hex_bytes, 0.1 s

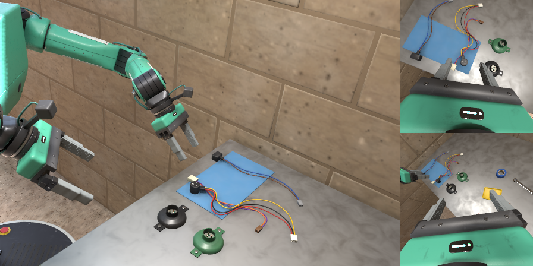R -175 473 584, 73 65 20, 21 7 -98, 110. L 22 613 907, 57 78 -26, -41 0 -91, 70. Camera 757, 5 52 85, 100 -9 0

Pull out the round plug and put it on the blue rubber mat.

done
